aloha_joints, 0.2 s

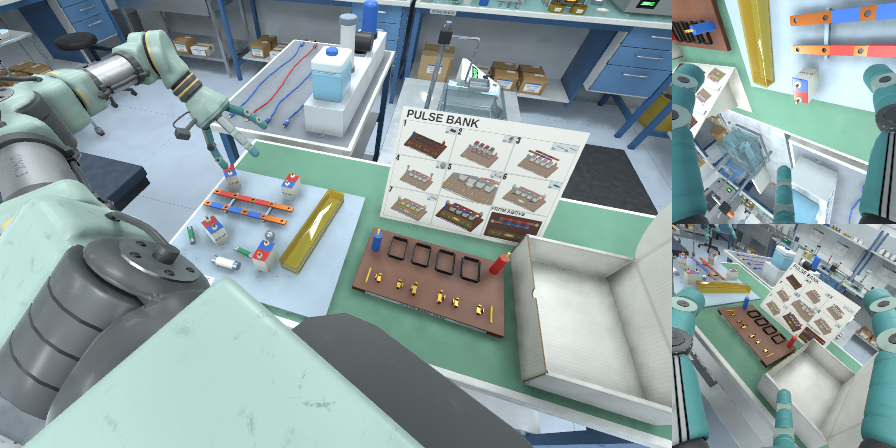R joints -12 32 58 140 -88 99 -143, 279 -275 332, 52 84 -12, 84 -53 -11, 142, tips 0 -82 147, 71 41 147, -71 41 147. L joints 30 89 -32 71 -87 99 83, 396 581 214, 28 -50 -82, -62 56 -55, 142, tips 0 82 147, 71 -41 147, -71 -41 147. Torso joints 451. Base. Head 39 51. Camera 82 49 631, 49 39 -78, 62 -78 0
[0.531, 1.548, -0.557, 1.240, -1.511, 1.726, 1.451, 1.00, 0.000, 0.082, 0.147, 0.071, -0.041, 0.147, -0.071, -0.041, 0.147, -0.208, 0.564, 1.007, 2.439, -1.532, 1.724, -2.497, 1.00, 0.000, -0.082, 0.147, 0.071, 0.041, 0.147, -0.071, 0.041, 0.147, 0.451, 0.000, 0.000, 0.000, 0.674, 0.893]

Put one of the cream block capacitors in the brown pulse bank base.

[0.614, 1.501, -0.535, 1.167, -1.696, 1.868, 1.372, 0.90, 0.000, 0.070, 0.147, 0.060, -0.035, 0.147, -0.060, -0.035, 0.147, -0.208, 0.565, 1.006, 2.439, -1.533, 1.724, -2.496, 1.00, 0.000, -0.082, 0.147, 0.071, 0.041, 0.147, -0.071, 0.041, 0.147, 0.451, 0.000, 0.000, 0.000, 0.673, 0.892]
